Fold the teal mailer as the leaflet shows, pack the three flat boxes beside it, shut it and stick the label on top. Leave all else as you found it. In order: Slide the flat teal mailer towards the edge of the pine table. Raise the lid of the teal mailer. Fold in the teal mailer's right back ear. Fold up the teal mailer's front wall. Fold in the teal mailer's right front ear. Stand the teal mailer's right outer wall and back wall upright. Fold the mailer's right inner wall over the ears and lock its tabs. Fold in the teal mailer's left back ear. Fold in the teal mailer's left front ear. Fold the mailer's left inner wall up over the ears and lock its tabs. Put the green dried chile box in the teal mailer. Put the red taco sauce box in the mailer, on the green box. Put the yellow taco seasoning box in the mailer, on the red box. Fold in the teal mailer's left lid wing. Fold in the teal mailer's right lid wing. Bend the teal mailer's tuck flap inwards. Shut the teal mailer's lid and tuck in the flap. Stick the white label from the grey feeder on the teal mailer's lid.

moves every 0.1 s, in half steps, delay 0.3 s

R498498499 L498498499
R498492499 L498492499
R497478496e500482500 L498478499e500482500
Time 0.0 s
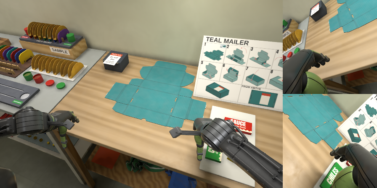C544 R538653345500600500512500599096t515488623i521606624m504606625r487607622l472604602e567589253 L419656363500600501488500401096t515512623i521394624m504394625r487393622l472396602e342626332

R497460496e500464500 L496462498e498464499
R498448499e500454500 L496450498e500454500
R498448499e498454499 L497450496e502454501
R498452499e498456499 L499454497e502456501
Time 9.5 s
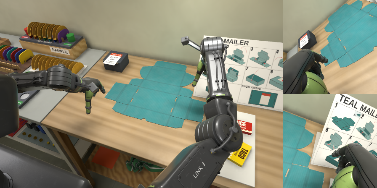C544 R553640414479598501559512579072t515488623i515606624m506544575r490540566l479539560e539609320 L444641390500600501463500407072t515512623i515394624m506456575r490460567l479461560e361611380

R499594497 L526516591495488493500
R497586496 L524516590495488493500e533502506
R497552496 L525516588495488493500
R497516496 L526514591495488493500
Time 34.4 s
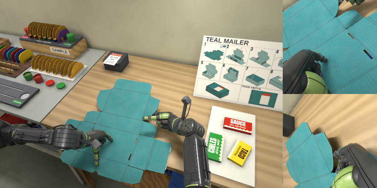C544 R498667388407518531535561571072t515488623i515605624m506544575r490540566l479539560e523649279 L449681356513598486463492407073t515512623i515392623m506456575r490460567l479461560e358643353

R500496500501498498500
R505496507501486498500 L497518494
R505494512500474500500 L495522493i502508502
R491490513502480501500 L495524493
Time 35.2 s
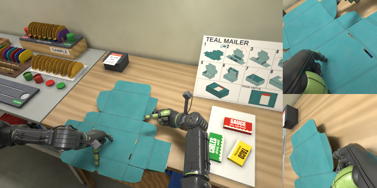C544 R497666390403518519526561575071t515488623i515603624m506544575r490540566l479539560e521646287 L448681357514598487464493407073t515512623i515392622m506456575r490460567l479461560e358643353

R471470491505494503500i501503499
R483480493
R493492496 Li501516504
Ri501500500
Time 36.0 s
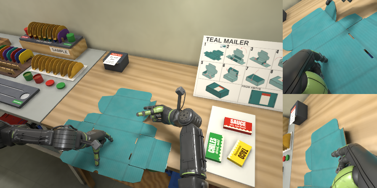C544 R490660389402516515522559578072t515488623i517605624m506544575r490540566l479539560e520646286 L448681357514598488464494407072t515512623i516393623m506456575r490460567l479461560e357644353

R499498497
hold
hold
R516492495509500496500 L496498491e503490506
R534488491518498492500 L491478491e503482511
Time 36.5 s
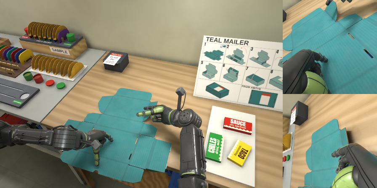C544 R490660389402515515521558578072t515488623i516605624m506544575r490540566l479539560e520647286 L448681357514598488464494407072t515512623i516393623m506456575r490460567l479461560e357644353

R551492489522496494500 L468474487503498504500i500512503e483486507
R561500488522492496500 L441478484518494501500i499495499
R566506488522488498500 L421488478525492500500i499488497
R566508492519486499500 L419494477528490499500i499488497
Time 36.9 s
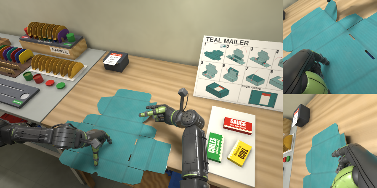C544 R494659388403517516523552582072t515488623i516605624m506544575r490540566l479539560e521646285 L448680356512598485464490407066t515512623i516406626m506456575r490460567l479461560e358642354

R555514500514490499500 L441506482530494496500
R544518508513492498500 L468516487529498493500t500501500
R530516507508494498500 L486516497523500494500
R516508504 L494510511514500496500e491498495
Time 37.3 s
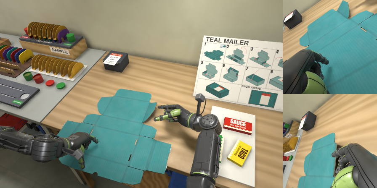C544 R509661386402516511517539591072t515488623i516605624m506544575r490540566l479539560e521643289 L433677353513599503469507405070t515511623i515397624m506456575r490460567l479461560e347642352

R507504499501500498500 L501504519506500497500
L506500523
L506496522
L508492515502500501500t500498501
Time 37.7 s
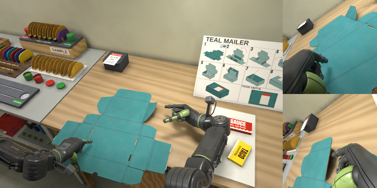C544 R516664388402516508513532594072t515488623i516605624m506544575r490540566l479539560e518632300 L429680353517597519470524407073t515513623i515394624m506456575r490460567l479461560e342644349

R497496496 L513482505504500500500
L523470494508500498500
L542468489509502496500
L562478490512502495500t500501500e570510513
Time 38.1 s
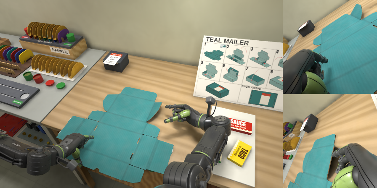C544 R516664388402517508513532594072t515488623i516605624m506544575r490540566l479539560e518631302 L430679358517596521471525408072t515513623i515394624m506456575r490460567l479461560e342643350

L576488493514504496500e583510511
L583494493514504496500e582512503
L560496494508504498500
L524498497
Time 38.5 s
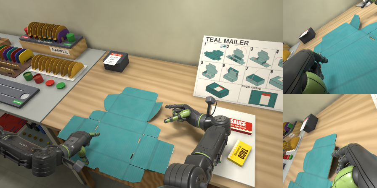C544 R516664388402517508513532594072t515488623i516605624m506544575r490540566l479539560e518632301 L440674357520594527470532410071t515512623i515394624m506456575r490460567l479461560e352644352

L500498500
L494496499501500498500
L496498498
hold
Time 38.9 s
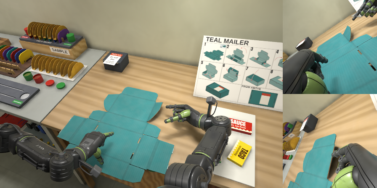C544 R516664388402517508513532594072t515488623i516605624m506544575r490540566l479539560e518631301 L453673356522592532469538413072t515512623i515394624m506456575r490460567l479461560e365646352

hold
hold
R491504495502506501500 L499510497501502498500
R486508492504512500500 L500522496504502497500
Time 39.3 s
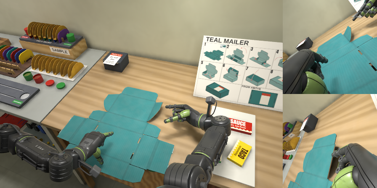C544 R516664388402517508513532594072t515488623i516605624m506544575r490540566l479539560e518631301 L452673356522592532469538413072t515512623i515394624m506456575r490460567l479461560e365646352

R482512488504516500500 L501530494505502498500
R481510490504518502500 L504532493505504498500
R474516493504516505500 L504528493504504497500
R464516503503508506500 L499516497504502497500
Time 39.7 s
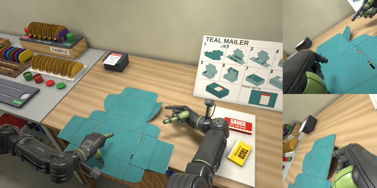C544 R515666388402517512517531594072t515488623i516605624m506544575r490540566l479539560e519639295 L453676356523591533468539414072t515512623i515394624m506456575r490460567l479461560e364647351

R452514513503500506500 L498506499
R441506521503494504500
R438502523500492500500 L498500499
R437498525500492500500e481496526
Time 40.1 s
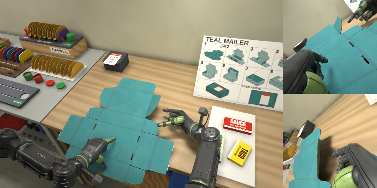C544 R510669387404514523526529592072t515488623i516605624m506544575r490540566l479539560e518650285 L454681355525590536467543416072t515512623i515394624m506456575r490460567l479461560e363650349

R449498518500494500500
R475496509
hold
hold
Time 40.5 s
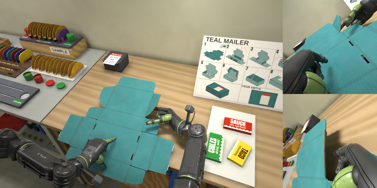C544 R497670392402512518520529594072t515488623i516605624m506544575r490540566l479539560e513651290 L454682355525590536467543416072t515512623i515394624m506456575r490460567l479461560e363650349

hold
R496498498500498500500 L500488504486500504500t501500500e502484513
R494498499 L500478509471498507500e503474520
R493498501500498500500 L498474508464498508500
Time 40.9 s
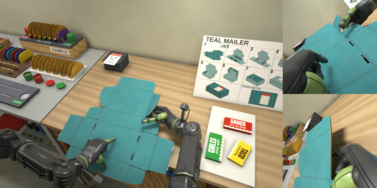C544 R494670393402512517519529594072t515488623i516605624m506544575r490540566l479539560e512651291 L454682355525590536467543416072t515512623i515394624m506456575r490460567l479461560e363650349

R493498501501498498500 L495480504464500508500t499500500
L492486502466500509500t499500500
L487492502465500511500
L486498501463500510500
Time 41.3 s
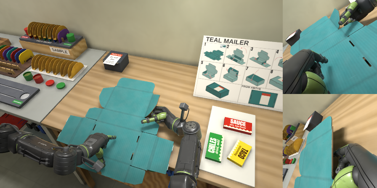C544 R493670394402512515518529594072t515488623i515606624m506544575r490540566l479539560e512650291 L453678356521596516466523409072t516512623i515394624m506456575r490460567l479461560e363646352

L487500500466500509500
L492508498479500505500
L496516498492500502500e496500500
L496524495e495504497
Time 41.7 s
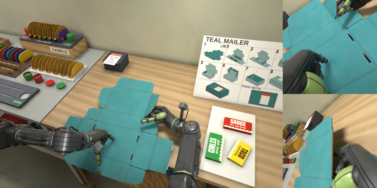C544 R493670394402512515518528594072t515488623i515606624m506544575r490540566l479539560e511650292 L451678356514599490466495406072t515512623i515394624m506456575r490460567l479461560e362643354

R498494495502498501500 L497524494500500500500e494508494
R499482490506492501500 L496524495
R499472486509488500500 L496522495
R499478488506490501500 Li501503501
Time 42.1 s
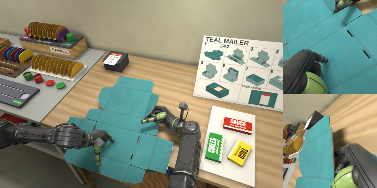C544 R493670394402512515518528594072t515488623i515606623m506544575r490540566l479539560e511650292 L450680355513598485465490407073t515512623i515393623m506456575r490460567l479461560e361643354

Ri501497501
Li501504502
Ri501496502
Li501505502
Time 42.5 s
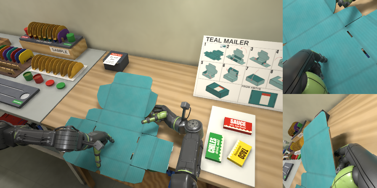C544 R493666391401511509511524596073t515488623i514608623m506544575r490540566l479539560e512649292 L450681355514598487465492406073t515512623i515392623m506456575r490460567l479461560e360644353

Ri502496502
hold
R499498502i502495502 L497522501
R498496504501496498500 L499526506i501505502
R497490501503494499500 L499526506
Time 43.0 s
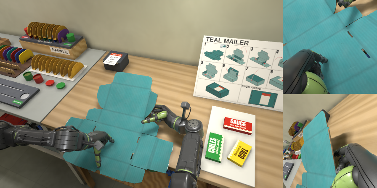C544 R493666391401511509511525596073t515488623i515607623m506544575r490540566l479539560e512649293 L450681355514598487466493406072t515512623i515393623m506456575r490460567l479461560e360644353

R498482495502490501500 L499526506i502502501
R496470482500486500500 L497528501
R494460469500484500500i501499501 Li502499500
R492458457496482498500 L496528495i502498500
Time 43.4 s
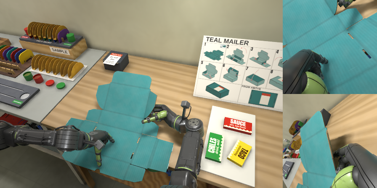C544 R493666391401511507509524597071t515488623i515604624m506544575r490540566l479539560e512647294 L451681357515598488465493406071t515512623i514397625m506456575r490460567l479461560e360644353

R486456449495480497500 L494528494i502497499
R483462443495484493500m501499500 Li503497499
R480470437499488490500i500499500 Li503497499
R475480432502494488500 L496526495i502496499
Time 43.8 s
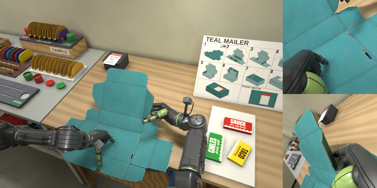C544 R492658384401512496499525597072t515488623i516605624m506544575r490540566l479539560e515646292 L451681357515598488466494406070t515512623i514398625m506456575r490460567l479461560e360644353

R474488431505498487500i499500500e531516426
R472498430508500486500i499502499 Li502496499
R472506430509502487500 Li502497499
R473516436511504488500i499501499
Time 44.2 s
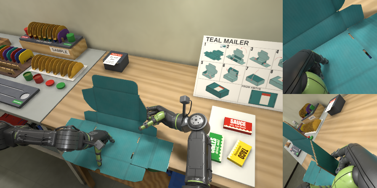C544 R488652371403519488493527596070t515488623i517603625m507543575r490540566l479539560e521650280 L451681357515598488466494406071t515512623i515397625m506456575r490460567l479461560e360644353

R474524443510504490500i499502499
R481520460508504493500
R490512481i499503499
R499500502
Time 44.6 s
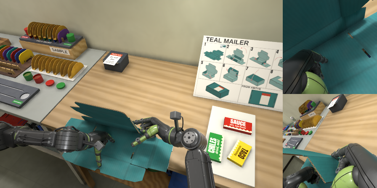C544 R482654356405530492498520598070t515488623i516604624m507543575r490540566l479539560e526653262 L451682356515598488466494406072t515512623i515394624m506456575r490460567l479461560e360644353

R506490519496496503500
R519478544491494509500
R529472568486492513500
R531478581486494513500
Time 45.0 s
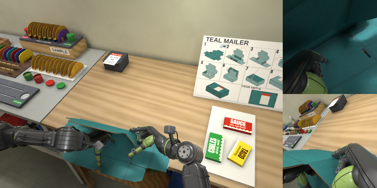C544 R480656350406534495501517599072t515488623i515607623m507543575r490540566l479539560e526654255 L451682356515598488466494406072t515512623i515394624m506456575r490460567l479461560e360644353

R532492583490496515500i500499501
R531508585491500516500m499501500
R531522582493504517500
R526534569500510513500
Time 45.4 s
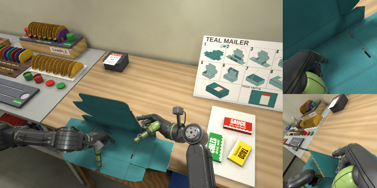C544 R485651362404525488494524597072t515488623i515607623m507543575r490540566l479539560e525651271 L451682356515598488466494406072t515512623i515395624m506456575r490460567l479461560e360644353

R525538554502514508500
R537534529501520494500
R549524506499524481500
R554520488496524473500
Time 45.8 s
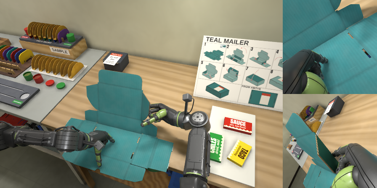C544 R491654379401513489493527596072t515488623i515606623m506544575r490540566l479539560e518646289 L451681356515598488466494406072t515512623i515395624m506456575r490460567l479461560e360644353

R550516479496524470500 Li501497498
R545512472494522469500
R539510469493518471500e541492436
R525506479496512482500
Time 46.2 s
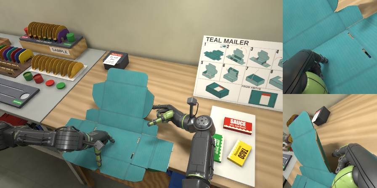C544 R500660382403523504510527596072t515488623i515606623m506544575r490540566l479539560e520647285 L451681356515598488466494406072t515512623i516395624m506456575r490460567l479461560e360644353

Li501496498
Li501495498
Li502495498
Li502494497
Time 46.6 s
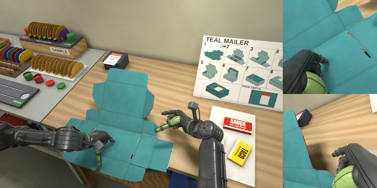C544 R509663377411542516529527592072t515488623i515606623m506544575r490540566l479539560e528646273 L451682356515598488466494406072t515512623i515395624m506456575r490460567l479461560e360644353

hold
R501502503
R502504505 Li501493497
hold
Li502493497
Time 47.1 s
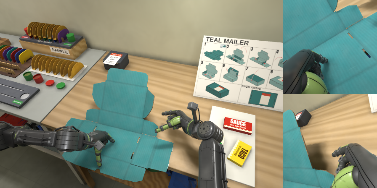C544 R509663377411542516529527592072t515488623i515606623m506544575r490540566l479539560e528646273 L451682356515598488466494406072t515512623i515394624m506456575r490460567l479461560e360644353

hold
Li502493497
hold
Li502493496
hold
Li502492496
R495512493502498492500 L498524504487500507500
R484530475505498478500 L499520502485498508500
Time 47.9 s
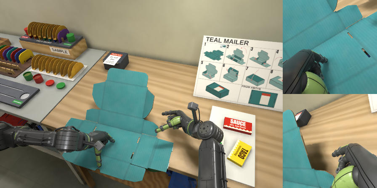C544 R509664377411542516529527592072t515488623i515606623m506544575r490540566l479539560e528646273 L451682356515598488466493406072t515512623i515393623m506456575r490460567l479461560e360645353

R477542463508498468500 L499518502484496509500i501495497
R474546459512498465500 L499518502482496508500i500496498
R471540469514498466500 L499518502480498507500i500497498
R464530483515498467500 L498518504478498511500
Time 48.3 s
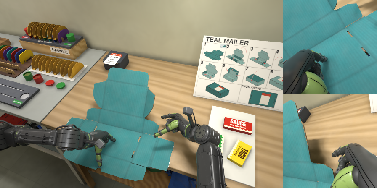C544 R507668373416551516530521593072t515488623i515606623m506544575r490540566l479539560e529647270 L451681356514598485467490406074t515512623i516390622m506456575r490460567l479461560e361644353

R462512486514498474500 L497516505475500512500i500498498
R465496477508498486500i500499501 L496516507471500512500
R464484469503498495500 L495518504474500511500i500498498
R466474470i501496502 L495522502479500509500
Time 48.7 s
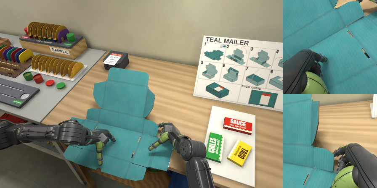C544 R501676367430568522533503595073t515488623i515607623m506544575r490540566l479539560e529650259 L452680356512597478469482407074t515512623i516390622m506456575r490460567l479461560e363643354

R462470477
R456472485i501499500
R450478496
R445486505
